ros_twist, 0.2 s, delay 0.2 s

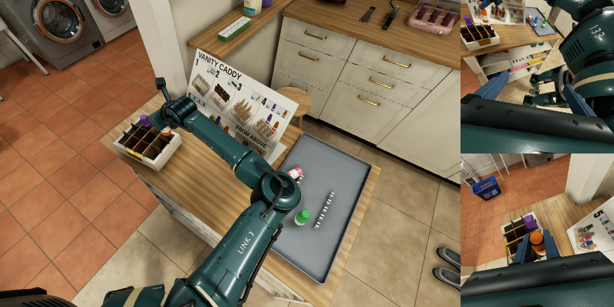R 633 -169 1017, 61 48 -63, 62 -79 0, 25. L 241 259 1183, 0 -81 -59, -99 -9 13, 110. Base. Camera 118 -336 1542, 53 -7 -84, -15 -99 -1

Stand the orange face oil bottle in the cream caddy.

right_twist: {linear: {x: 0.000, y: 0.000, z: 0.000}, angular: {x: 0.00, y: 0.00, z: 0.00}}
right_gripper: {position: 0.000}
left_twist: {linear: {x: 0.000, y: 0.000, z: 0.000}, angular: {x: 0.00, y: 0.00, z: 0.00}}
left_gripper: {position: 0.110}
cmd_vel: {linear: {x: 0.000, y: 0.000}, angular: {z: 0.00}}
